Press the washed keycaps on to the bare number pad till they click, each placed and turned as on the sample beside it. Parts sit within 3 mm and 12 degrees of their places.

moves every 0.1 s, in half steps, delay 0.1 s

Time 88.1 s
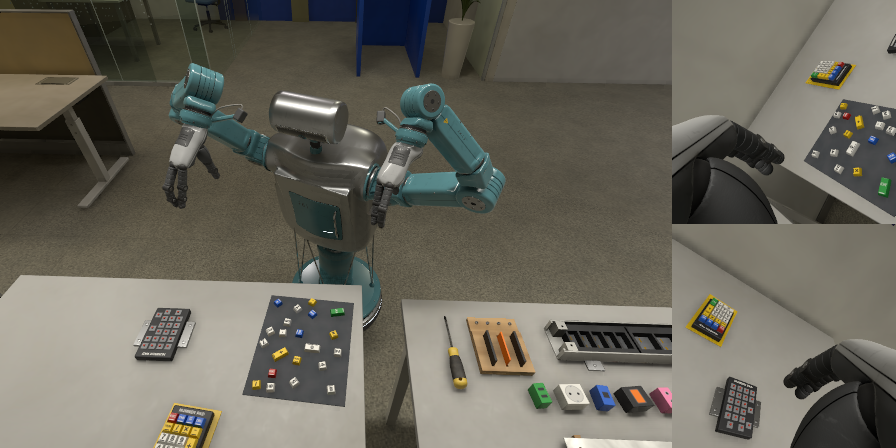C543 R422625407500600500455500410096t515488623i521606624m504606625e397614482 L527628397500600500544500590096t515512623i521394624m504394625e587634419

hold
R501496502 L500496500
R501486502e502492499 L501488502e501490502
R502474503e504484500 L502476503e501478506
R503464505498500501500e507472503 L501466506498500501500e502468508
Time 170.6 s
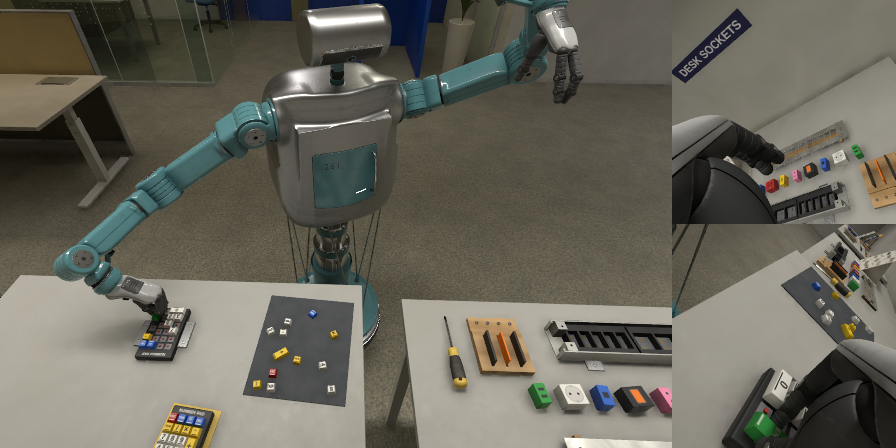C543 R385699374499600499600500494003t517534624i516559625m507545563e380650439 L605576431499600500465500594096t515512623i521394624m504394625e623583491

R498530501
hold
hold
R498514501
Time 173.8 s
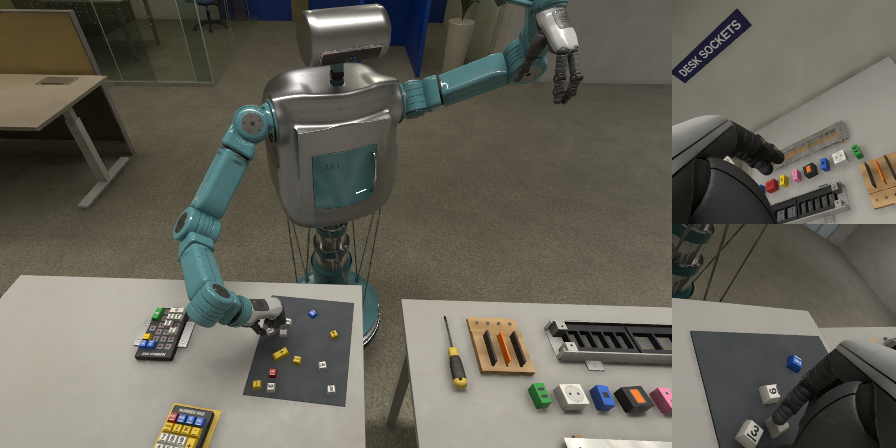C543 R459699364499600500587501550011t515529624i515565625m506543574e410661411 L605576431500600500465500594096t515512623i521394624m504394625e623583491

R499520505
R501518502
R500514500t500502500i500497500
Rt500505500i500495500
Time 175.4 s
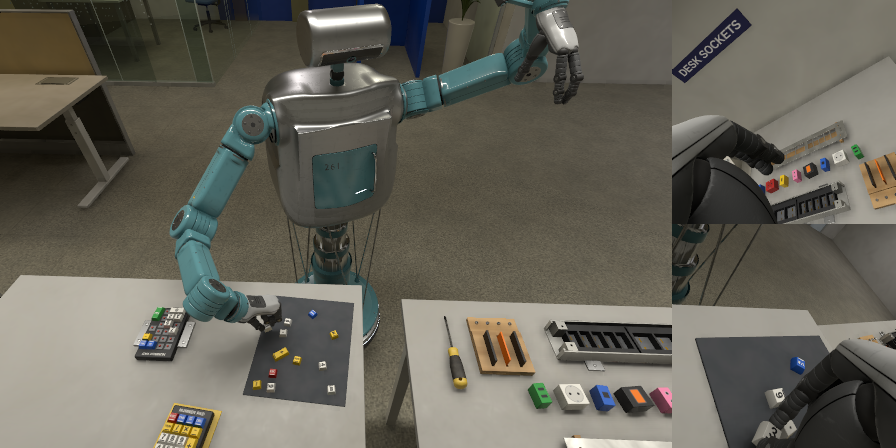C543 R456697365499600500590501543003t515534624i516559625m507544568e408661413 L605576430500600500465500594096t515512623i521394624m504394625e623583491

R428480509500564500500
R418484508500574500500m500500497
R409486509500582500500e431490594
R403488510500586500500e446500601
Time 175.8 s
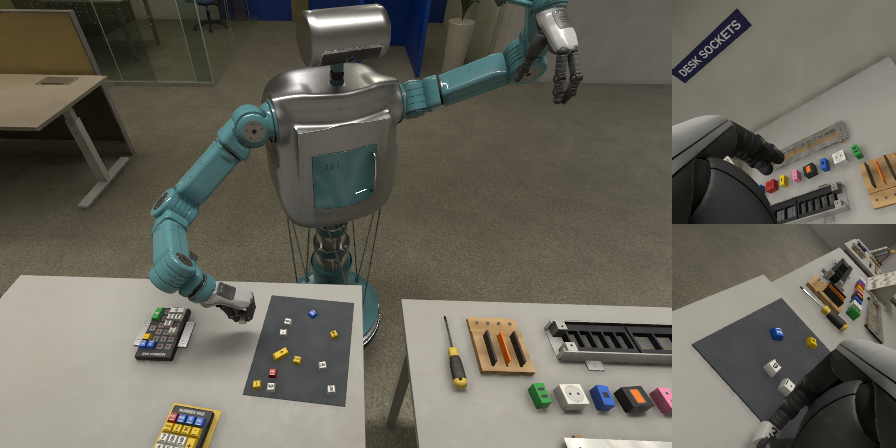C543 R440693367499600500600500494003t515534624i516559625m507544565e392658426 L605576430499600500465500594096t515512623i521394624m504394625e623583491

R399490510500590500500m500501498e464510602
R397494511500592500500e482520598
R396496510500592500500e498524588
R399500510501590502500e508526575
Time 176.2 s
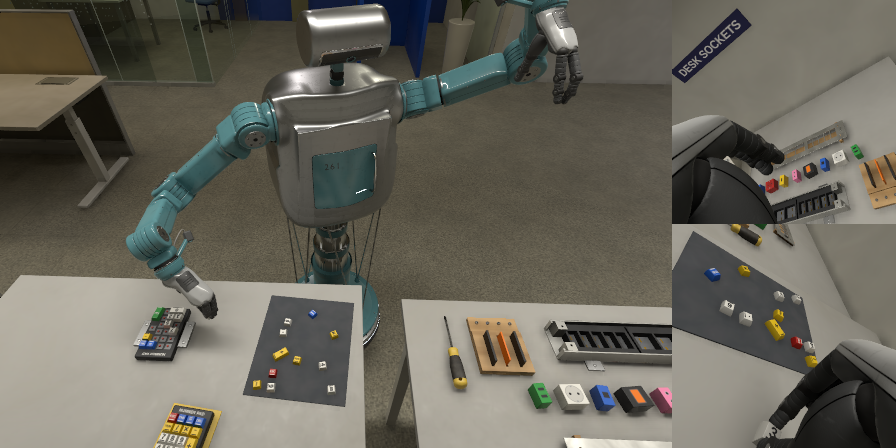C543 R419691369500600500575500434003t515534624i516559625m507545563e384660447 L605576431499600500465500594096t515512623i521394624m504394625e623583491

R404504512501586502500
R412508509501578502500
R423510507500570500500t502512496
R436514506500558500500
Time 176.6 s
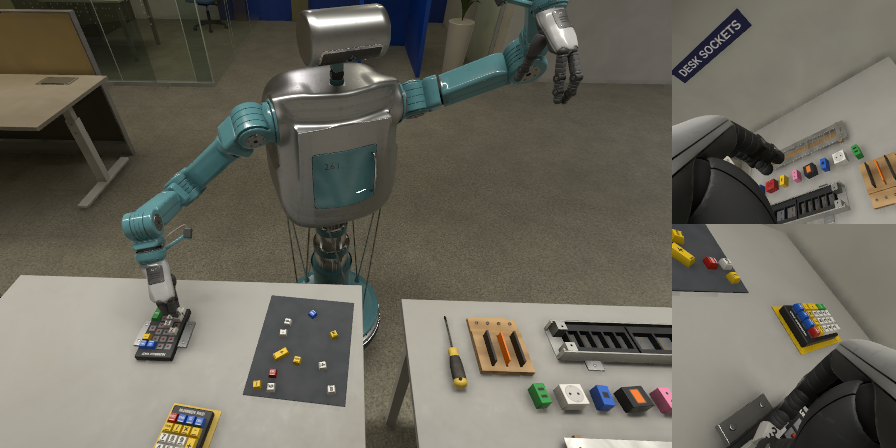C543 R397691371500600500518500402003t515534624i516559625m507545563e387666462 L605576431500600500465500594096t515512623i521394624m504394625e623583491

R449516505501546502500
R472510503501526502500
R491504501
R500502500
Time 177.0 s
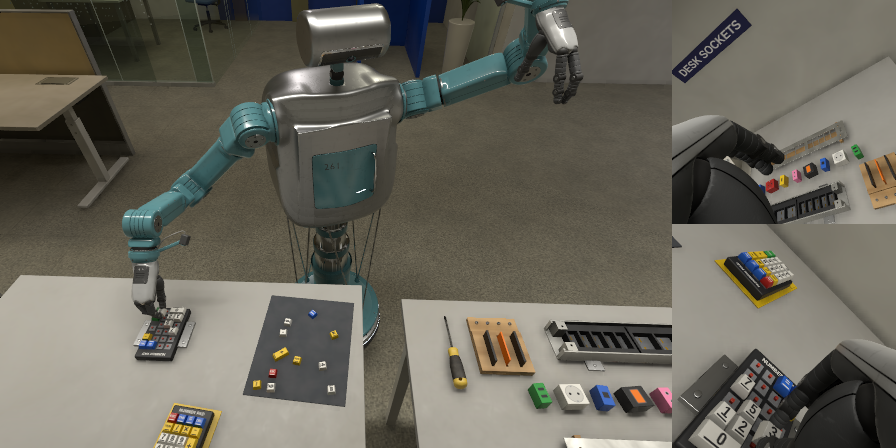C543 R390693372500600500496500400003t516534624i516559625m507545563e389668464 L605576431500600500465500594096t515512623i521394624m504394625e623583491

hold
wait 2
R500510500500504500500t502516495i502484494
R498518501500506500500t503517494i503483493
R498520501
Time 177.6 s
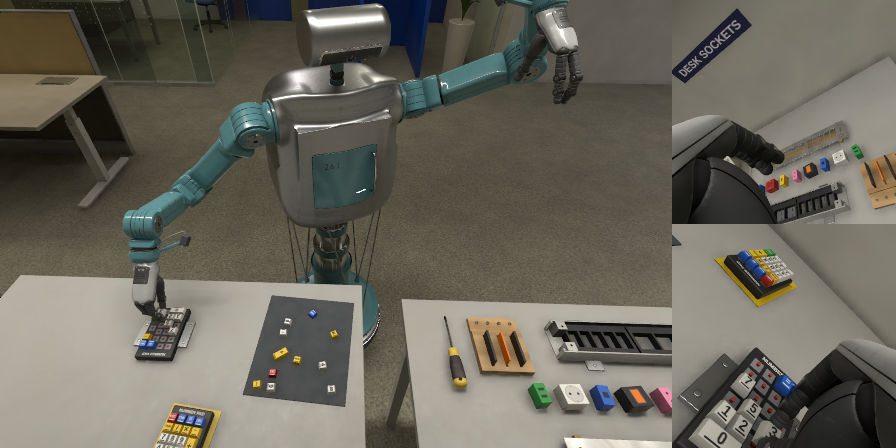C543 R390694372500600500496500400003t516534624i516559625m507545562e390669464 L605576431500600500465500594096t515512623i521394624m504394625e623583491

R500516500500502500500t502517494
R500514500
R500512500
R500514500
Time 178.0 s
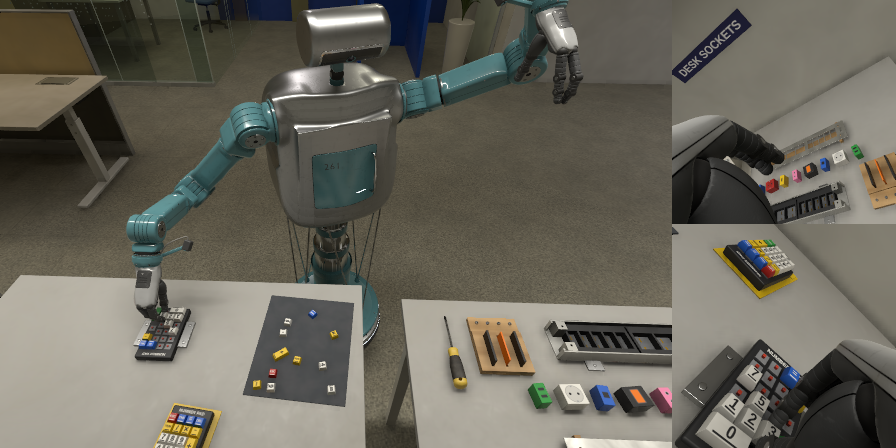C543 R390698372500600500493500400002t516535624i517559625m507545562e391670465 L605576431500600500465500594096t515512623i521394624m504394625e623583491

R500520500
R500526500
R501530502
R501528502
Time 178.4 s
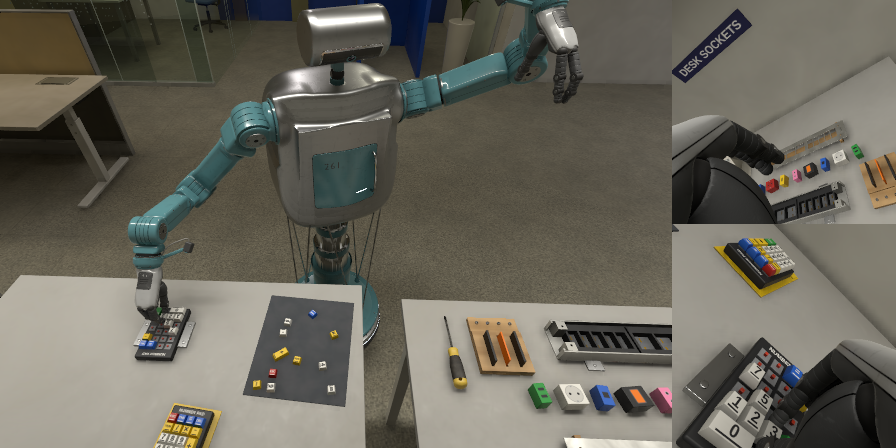C543 R390699372499600499494499400003t516534624i517558625m507545562e392670465 L605576431499600500465500594096t515512623i521394624m504394625e623583491

R499528503
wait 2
R501512502
R501500502t501513496i501487496
R500494500t500504499i500495499
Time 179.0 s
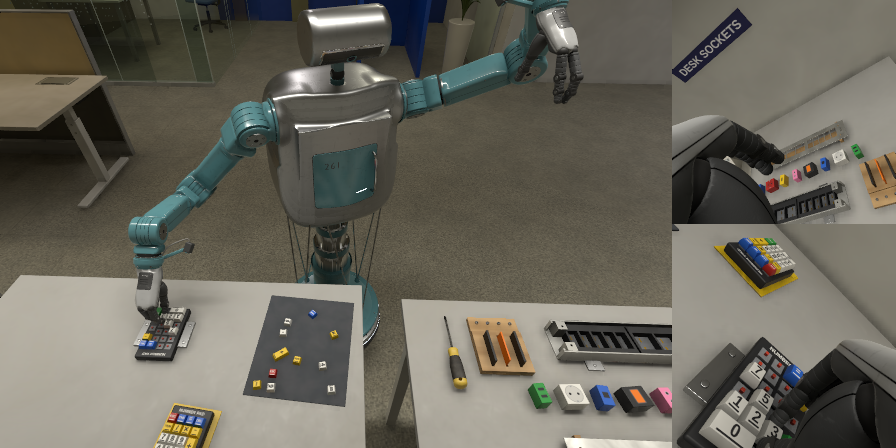C543 R390699372499600499493499400003t516534624i517559625m507545562e392670465 L605576431499600500465500594096t515512623i521394624m504394625e623583491

R501488502t500499500i501500500
R501474502t500498500i500501500
R504464500500498500500t500498500i500502499
R523470491500488500500t500497500i499504500m500499503
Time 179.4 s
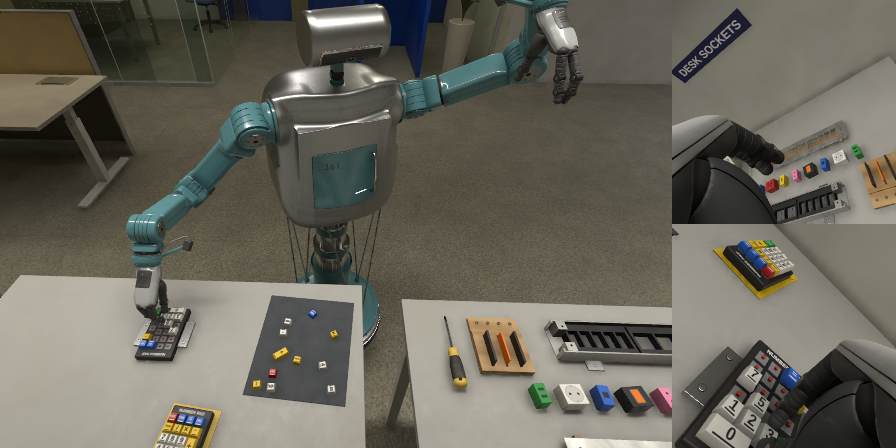C543 R390696372500600500493500400004t516533624i517559625m507545562e391670465 L605576431500600500465500594096t515512623i521394624m504394625e623583491

R548480483500476500500t500497500i499504500m500499506
R573488474500466500500m500498507
R592492470500458500500i499502500m500500504
R605494464500450500500m500500502
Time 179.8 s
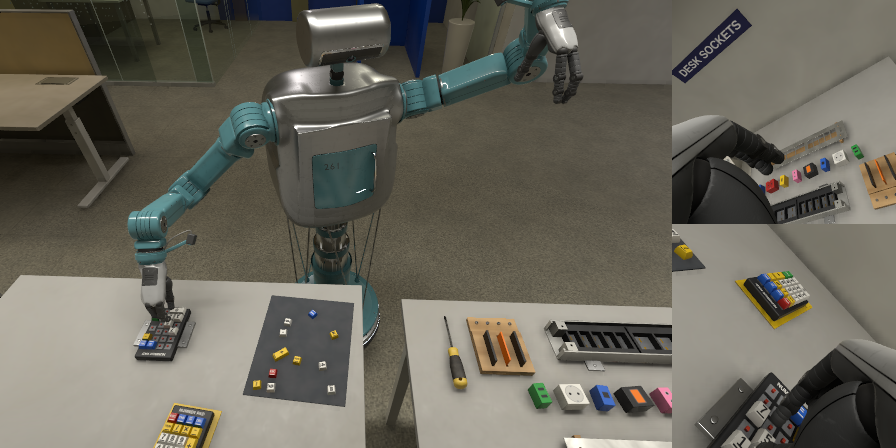C543 R399691369500600500509500400009t515530624i516564625m507543568e388667460 L605576431500600500465500594096t515512623i521394624m504394625e623583491

R614498461500446500500m500500502
R622502458500442500500
R627504458499438498500m500500502e518488410
R628506457501438497500m500500502e535494404
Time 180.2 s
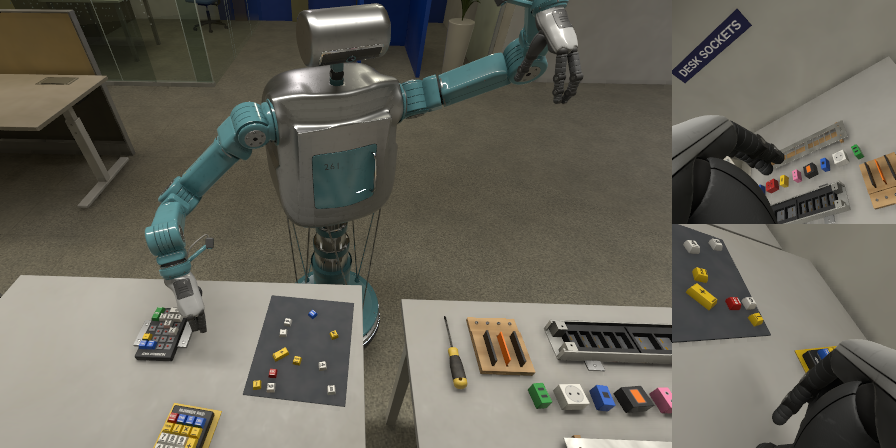C543 R423691361499600500546501411009t515530624i516565625m507543571e387664445 L604576431500600500465500594096t515512623i521394624m504394625e623583491

R630508456501438497500m499500502e555500401
R626512456499440498500m499500502e571504405
R620514459499442498500m500501502e582508412
R611516463499448498500
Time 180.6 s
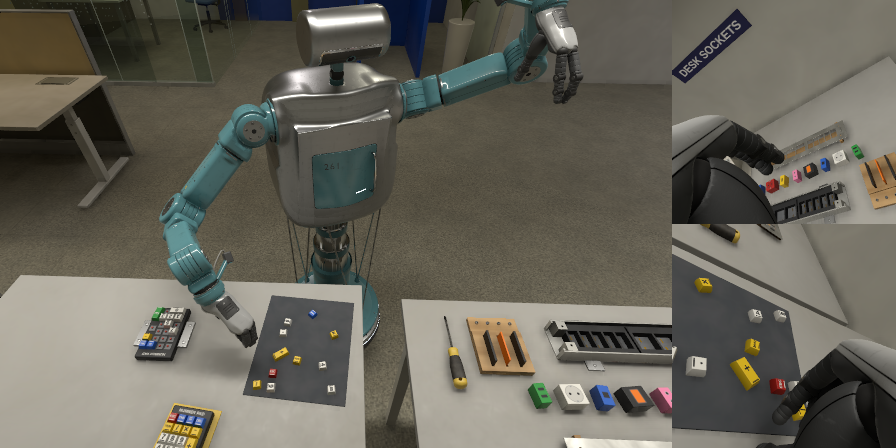C543 R453693351499600500583501445009t515530624i516565625m506543573e402663420 L605576431500600500465500594096t515512623i521394624m504394625e623583491

R600516467499454498500
R582518473499462498500
R563518480500470500500
R535512488500484500500
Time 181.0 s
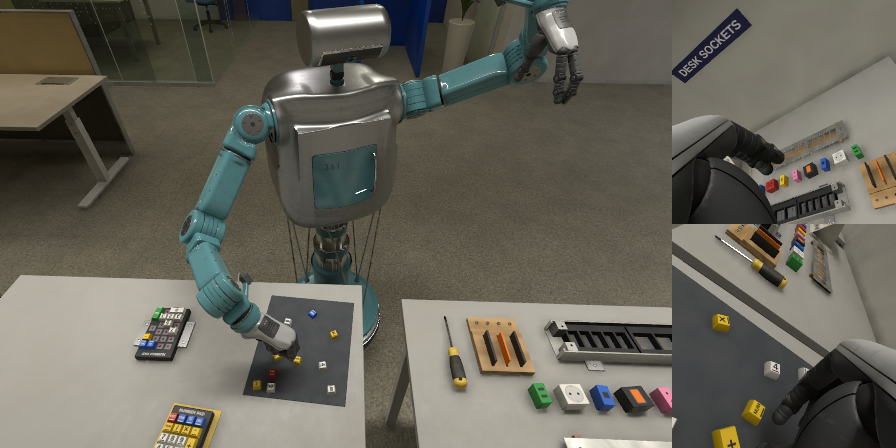C543 R471696345500600500596501471010t515530624i516565625m507544574e415663410 L605576430500600500465500594096t515512623i521394624m504394625e623583491

hold
hold
hold
hold
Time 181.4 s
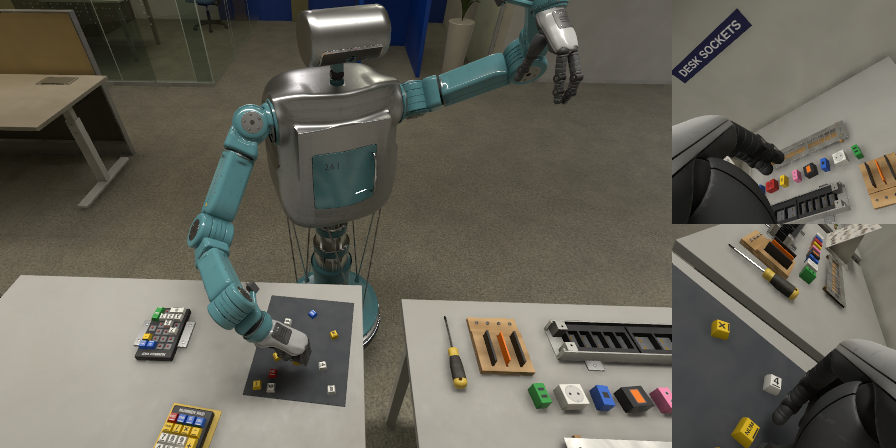C543 R475698343499600500598501478010t515530624i516565625m507544574e420662407 L604576431500600500465500594096t515512623i521394624m504394625e623583491

hold
R506508510
R511514519500498500500
R511520514
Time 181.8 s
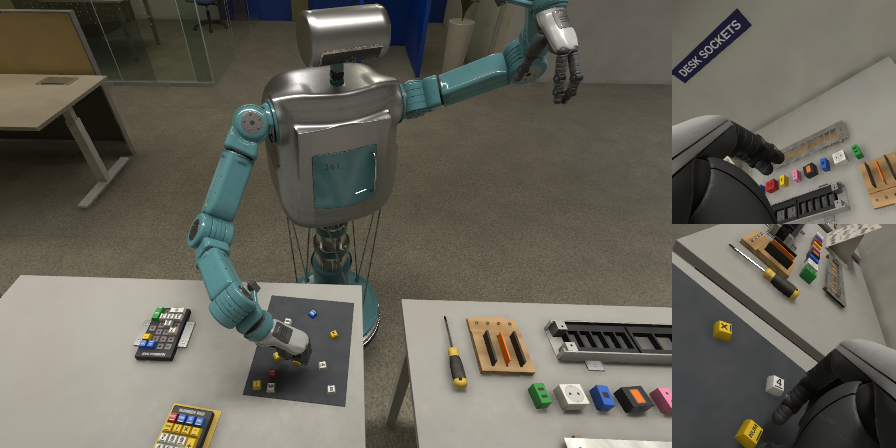C543 R476700345499600500598501479010t515530624i516565625m507544574e420664408 L605576431500600500465500594096t515512623i521394624m504394625e623583491

R505520504
R500518500
R500514500t500501500i500498500
Rt500503500i500496500
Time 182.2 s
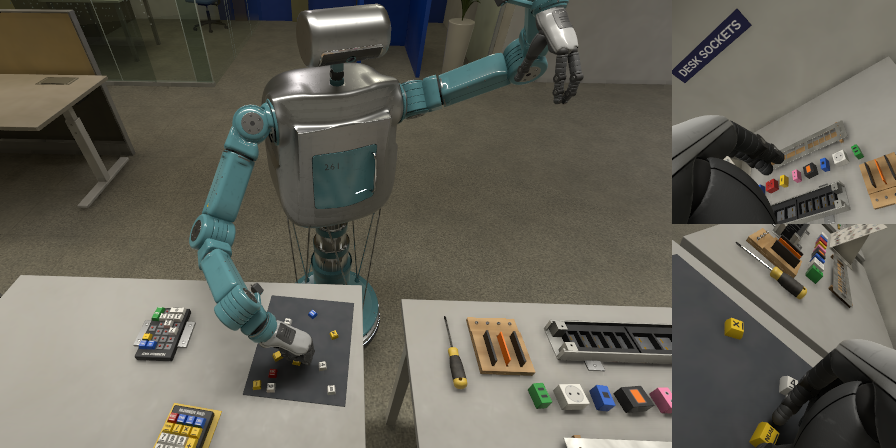C543 R477703346499600500598501479010t515530624i516565625m507544574e420665409 L605576430500600500465500594096t515512623i521394624m504394625e623583491

hold
Rt500503500i500496500
Rt499503500i500496500
Rt500500501i500499500
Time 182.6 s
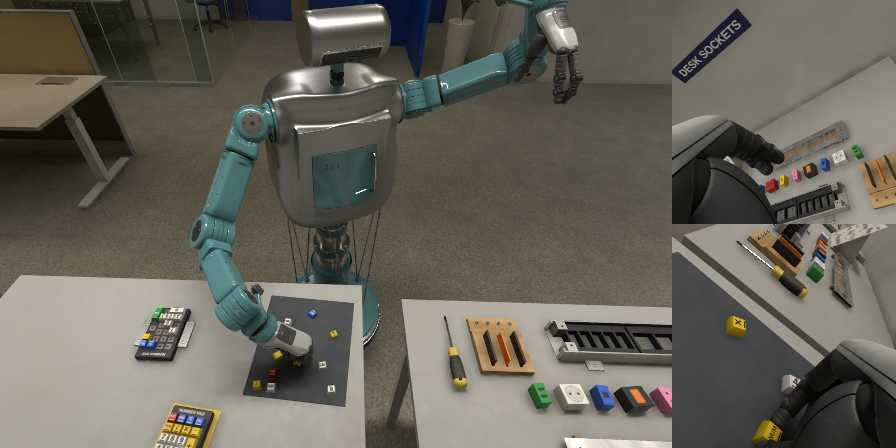C543 R477703346499600500598501479005t516532624i515561625m507544574e420665409 L605576431500600500465500594096t515512623i521394624m504394625e623583491

Rt500502499i500497499m500500499
Rt501507497i501493497m500500497
R500498500t501511496i502490496
R500486500t501510497m500500497
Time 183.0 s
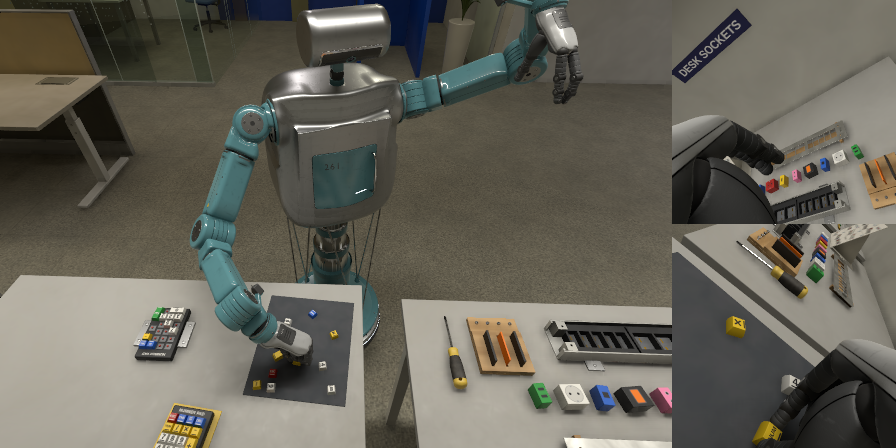C543 R477703346499600500598501479003t515533624i516559625m507544572e420665409 L605576431500600500465500594096t515512623i521394624m504394625e623583491

R497472499500504500500m500500497
R485464502500516500500m500500497
R468466505500532500500m500500497
R455476506500548500500m500500497
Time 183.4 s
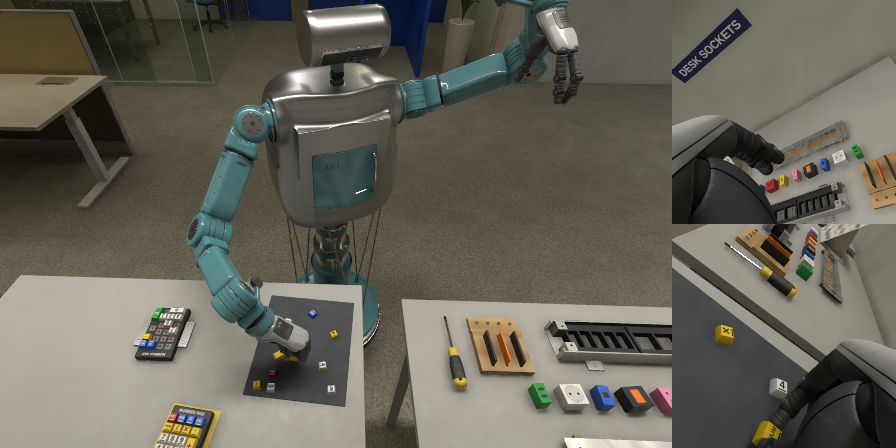C543 R475697346499600500596501471003t515533623i516559624m507544569e418664409 L605576430500600500465500594096t515512623i521394624m504394625e623583491

R449484508500558500500
R441486510500564500500m500500497
R434488510500572500500e459514551
R429490510500580500500m500500497e468518552
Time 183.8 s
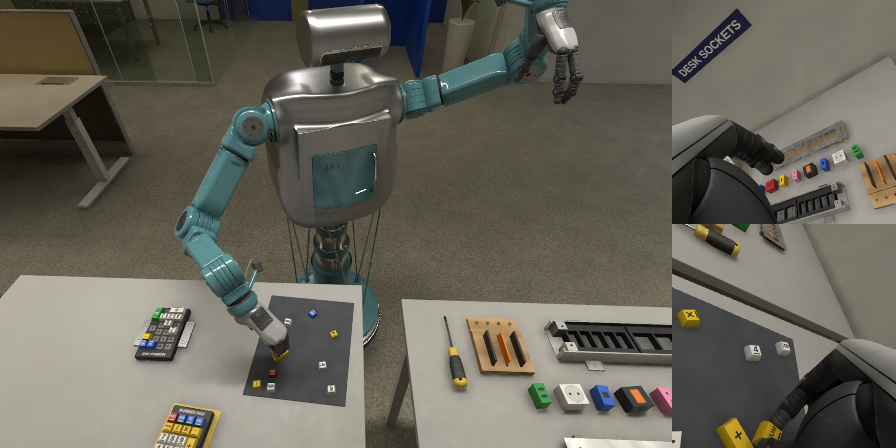C543 R463694348499600500574501433003t515533623i516559624m507544565e408666418 L605576431500600500465500594096t515512623i521394624m504394625e623583491

R425490511500584500500e478518549
R418490512500588500500
R417492513500592500500
R417494513500594500500
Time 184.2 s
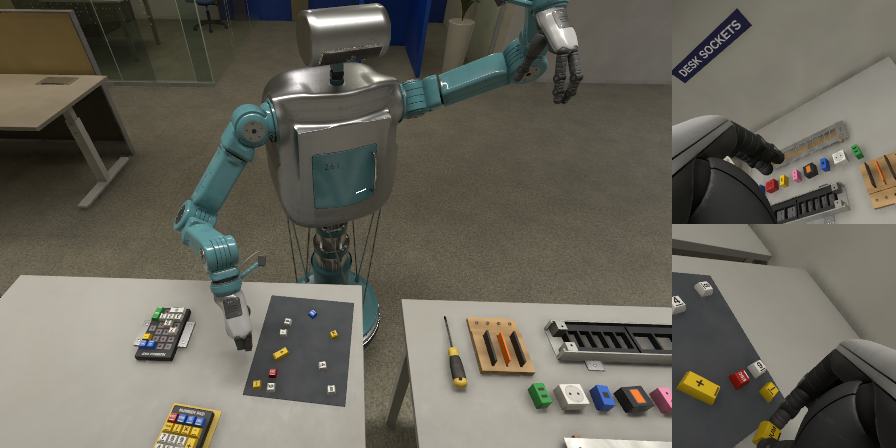C543 R446691350500600500521500402003t515533623i516559624m507544563e402669428 L605576431500600500465500594096t515512623i521394624m504394625e623583491

R417496513501594502500
R414500513501594502500
R417500513501594502500
R418502512501590502500
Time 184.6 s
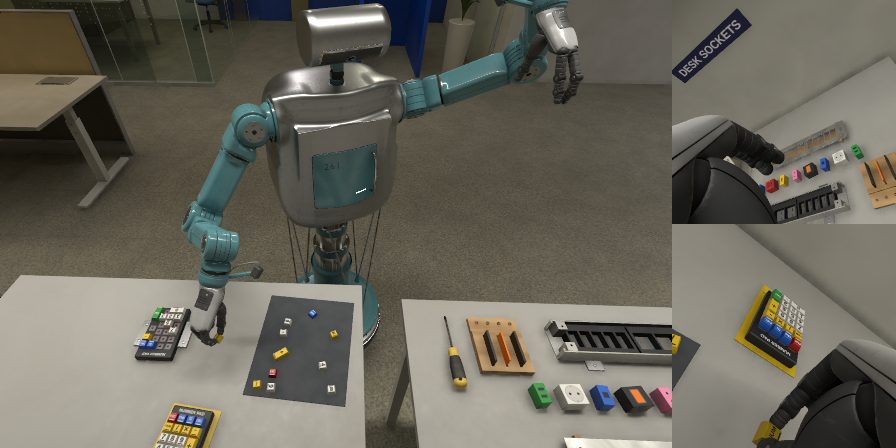C543 R426690353500600499446499416003t515533623i516559624m507544563e406674432 L605576431500600500465500594096t515512623i521394624m504394625e623583491

R425504511501586502500
R436504511502574499500
R448504506500560500500t502510497i501492498m500501499e561520481
R450504507501556502500e596532481
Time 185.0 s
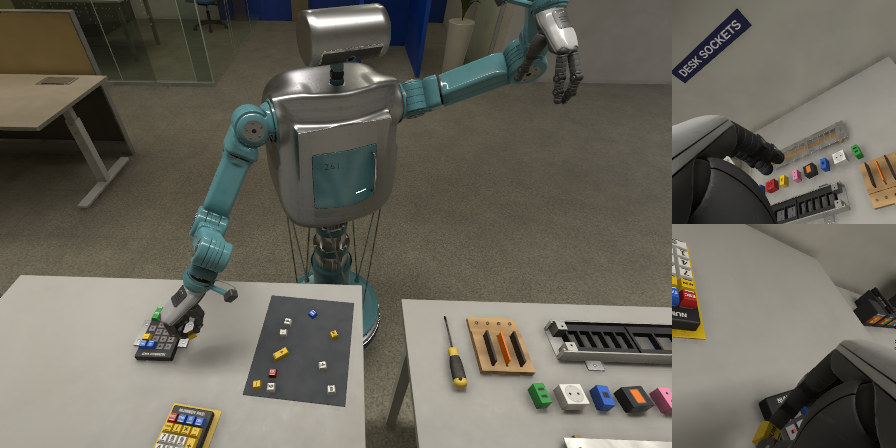C543 R411691355500600499410499456003t516534623i516559625m507544563e414677429 L604576431500600500465500594096t515512623i521394624m504394625e623583491

R451508509503556501500e599522475
R454510509503556501500e578506471
R458514507501550502500i501490497e561498470
R468514505501538502500e545494475
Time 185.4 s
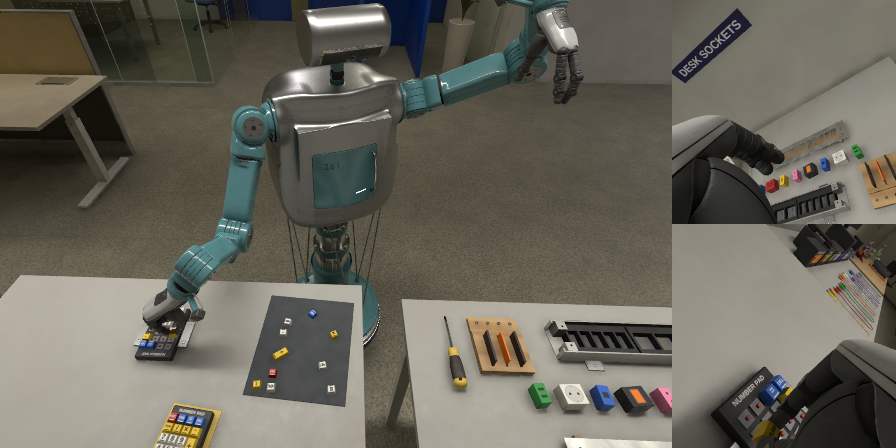C543 R401692358500600499400500495003t516534623i516559625m507545562e431679423 L605576431500600500465500594096t515512623i521394624m504394625e623583491

R485508502503518501500e526494484
hold
R501500497500500500500
hold
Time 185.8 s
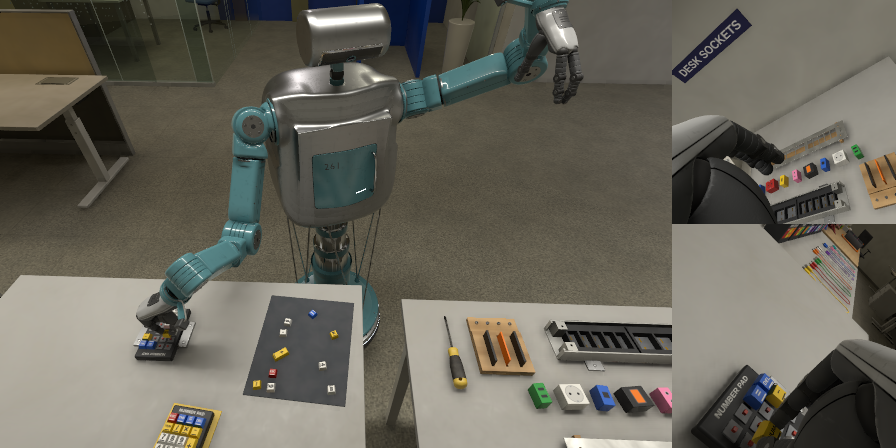C543 R399693358500600500400500504003t516534623i516559625m507545562e434678421 L605576431500600500465500594096t515512623i521394624m504394625e623583491

hold
R502510499500498500500t501512497i502488496
R500520500500496500500t502515495i503484494e511508507
R500520500t502516495e512508509
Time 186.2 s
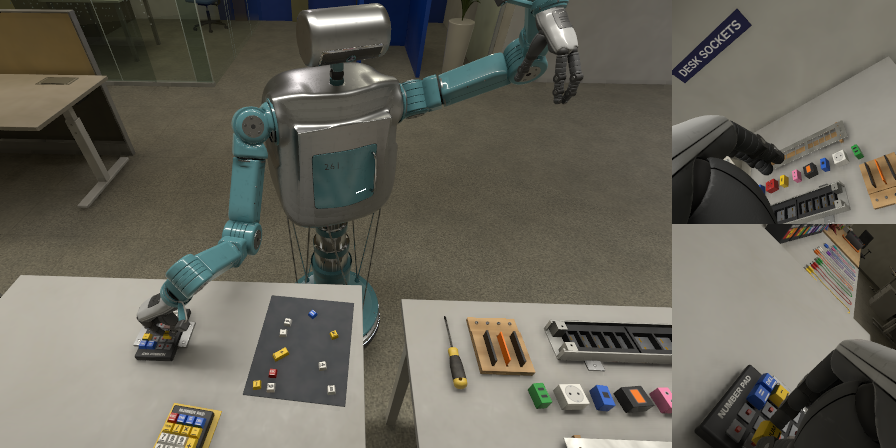C543 R399695358500600500400500503003t516534624i516559625m507545562e434679421 L605576431500600500465500594096t515512623i521394624m504394625e623583491

R500516500i503483494
R500512500
R500512500
R500516500
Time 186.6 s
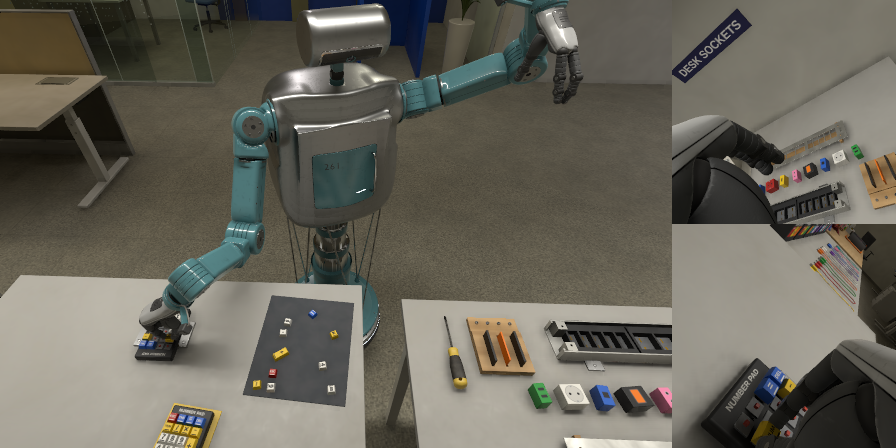C543 R399698358500600500400500502002t517535624i517558625m507545562e436680423 L605576431500600500465500594096t515512623i521394624m504394625e623583491

R500522500t501516494i502483493
R502528499
R500532500
R500532500
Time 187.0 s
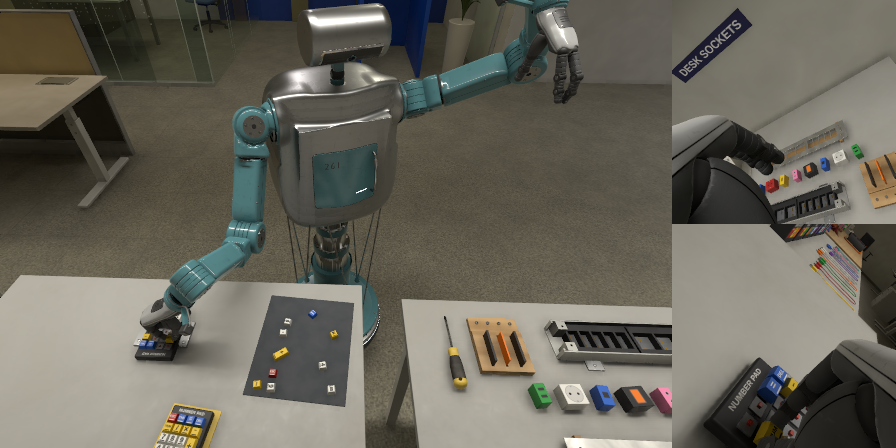C543 R399699357499600499400499502002t515535623i516559625m507545562e436680423 L605576431499600500465500594096t515512623i521394624m504394625e623583491

hold
R503528501
hold
R503526501
R503512501
R502500499t501513496i502487495
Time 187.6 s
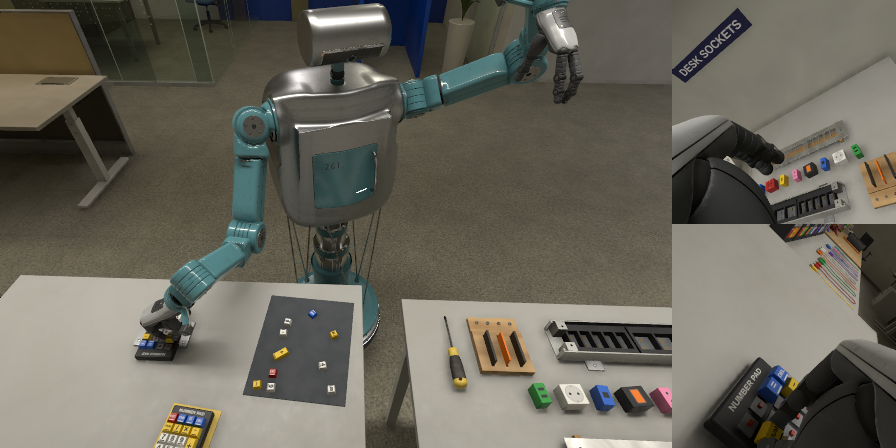C543 R399699358499600498400499503003t515534623i516558625m507545562e436680424 L605576431499600500465500594096t515512623i521394624m504394625e623583491

R502494499t500504499i501496499
R503488501t500499500i500501500
R503474501t500498500i500501500e508494490
R502464496500496500500t500497500i500501500e518490484
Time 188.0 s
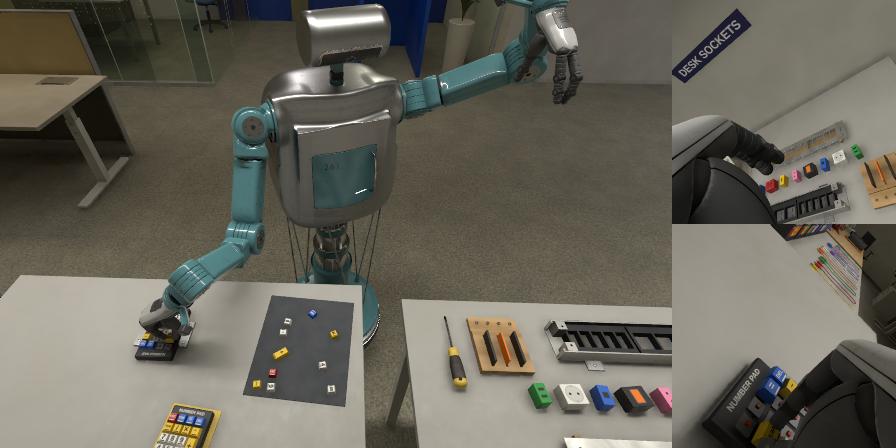C543 R399698358500600500400500502004t515533624i516559625m507545562e436680423 L604576430500600500465500594096t515512623i521394624m504394625e623583491

R514470480500482500500i500504500m500499503
R528480462500466500500t500498500i499505500m500499504
R541488449501450502500m500499508
R553492442500438500500t500499501m499500505
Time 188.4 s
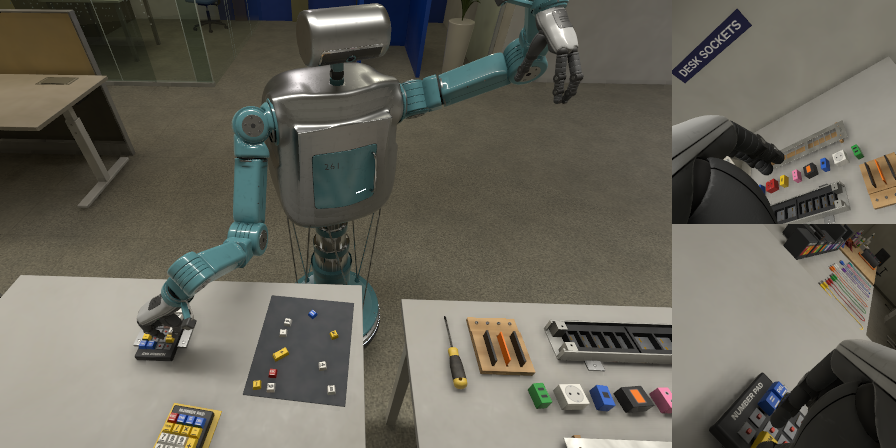C543 R402692353500600500401500489008t515531624i516562625m507544565e439678420 L605576431500600500465500594096t515512623i521394624m504394625e623583491

R566496439500428500500t500499501
R576498440500422500500m500500502
R584504446499416498500m500500502
R591508454499414498500m500500502
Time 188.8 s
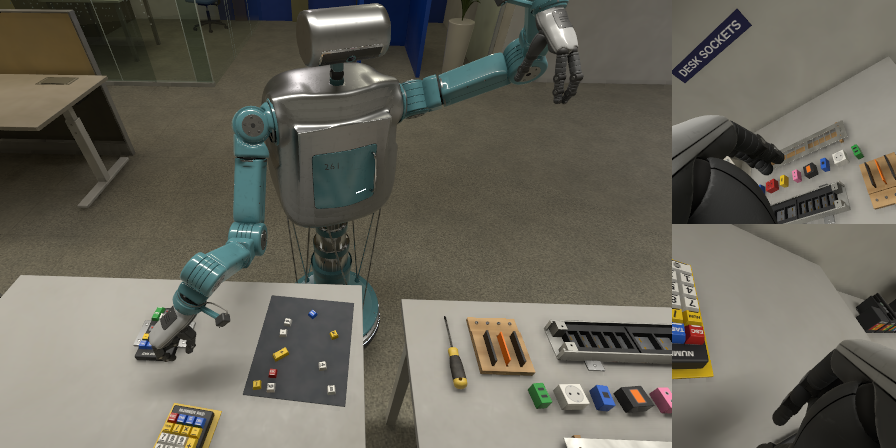C543 R415691341499600501418499442010t515529624i515565625m506544570e439677419 L605576431500600500465500594096t515512623i521394624m504394625e623583491

R596512465499416498500m500500502
R595516475499418498500m500500502
R592518486499424498500m500500502
R586520495500432500500m500500502
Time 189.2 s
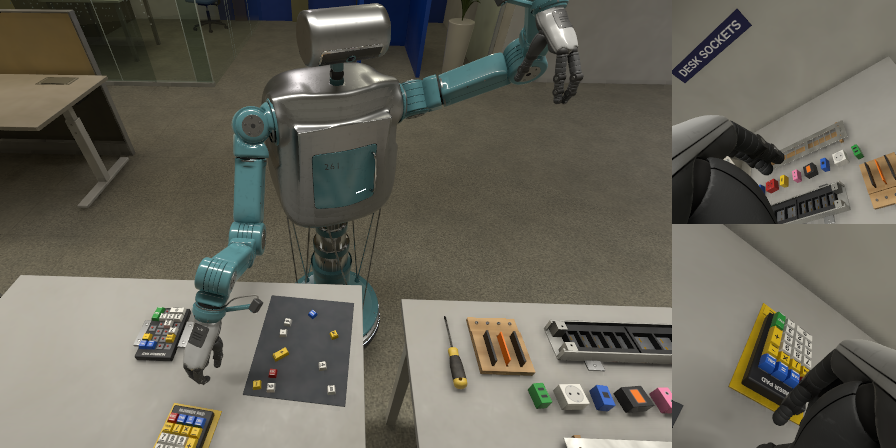C543 R437693332499600500474500404010t515529625i515565625m506543573e438678420 L605576431500600500465500594096t515512623i521394624m504394625e623583491

R574522499500442500500
R557522501501456497500
R532516502501476497500
hold
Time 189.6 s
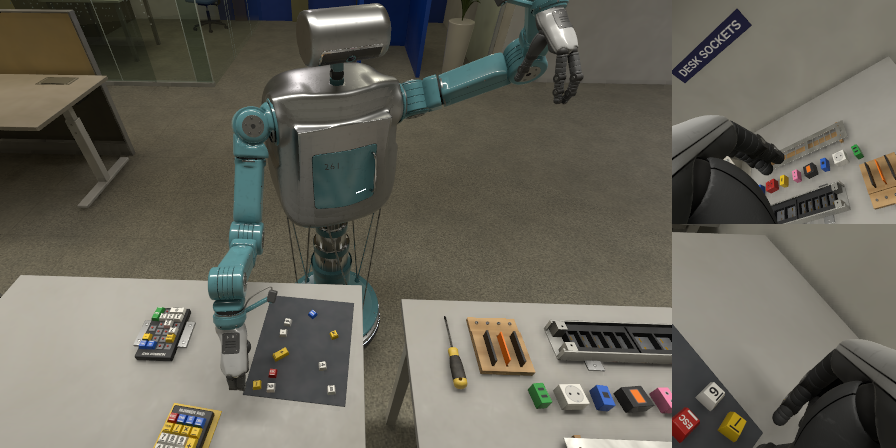C543 R451697332499600500509500400010t515529625i515565625m507543574e438678420 L605576431500600500465500594096t515512623i521394624m504394625e623583491

hold
hold
R512506497500498500500
R523514495500496500500
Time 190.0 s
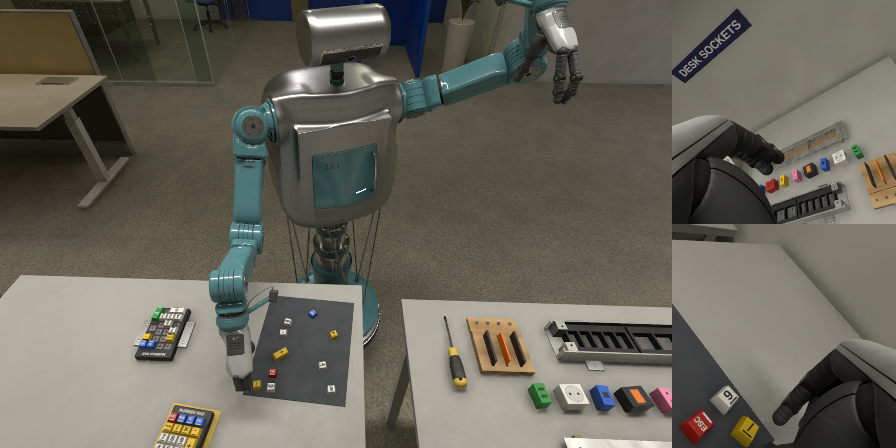C543 R452698332500600500513500401010t515529625i515565625m507543574e438679421 L605576431500600500465500594096t515512623i521394624m504394625e623583491

R518520496
R506522499
R500518500
R500514500t500503500i500498500
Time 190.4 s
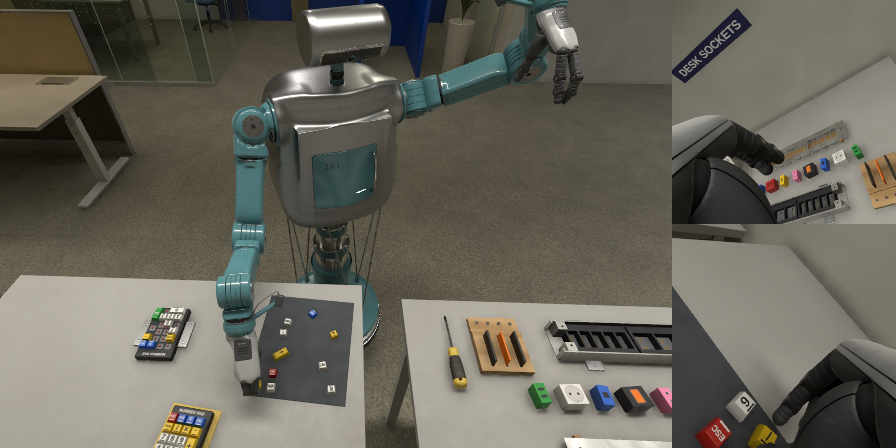C543 R455702331499600500514500401010t515529625i515565625m507543574e439679421 L605576431500600500465500594096t515512623i521394624m504394625e623583491

Rt500505500i500496500
Rt500505500
Rt500505500i501496500
Rt500501500i500499500
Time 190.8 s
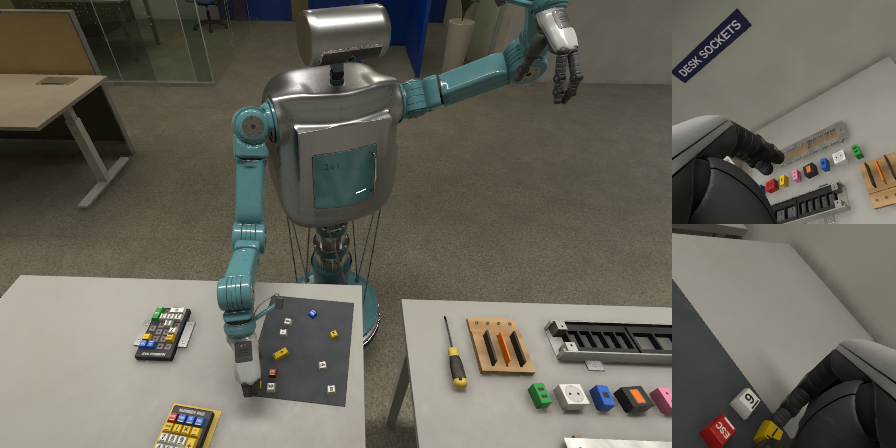C543 R455703331500600500514500401004t515534625i515562625m507543574e439679422 L605576431500600500465500594096t515512623i521394624m504394625e623583491

Rt500505498i500496498m500500499
Rt501509497i501491497m500500497
Rt501511496i502489497
R500498500m500500497
R500486500t501511497m500500497
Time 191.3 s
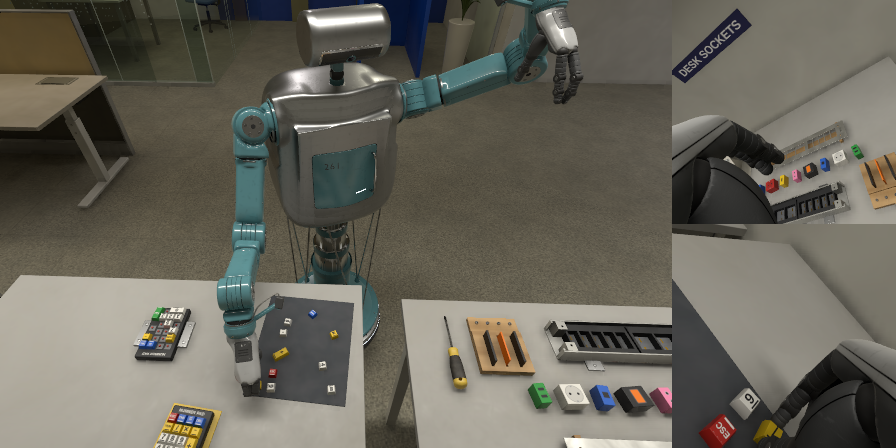C543 R455703331500600500514500401002t515535624i516560625m507544572e439679422 L605576431500600500465500594096t515512623i521394624m504394625e623583491

R497472502m500500497
R476462510500502500500m500500497
R450458521500504500500m500500497
R422464533500506500500
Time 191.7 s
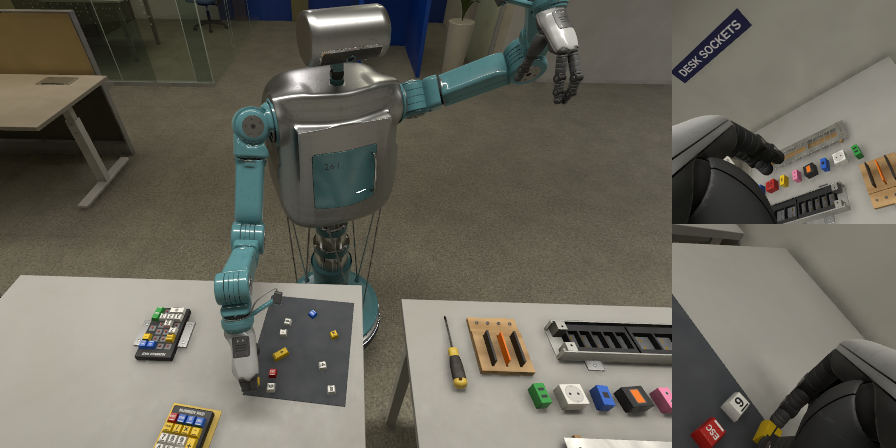C543 R454698332500600500514500401002t515535624i516560625m507544568e438679421 L605576430500600500465500594096t515512623i521394624m504394625e623583491

R406474541500508500500m500500497
R390480546500510500500
R380484550502510499500
R377492552503510501500m500501498
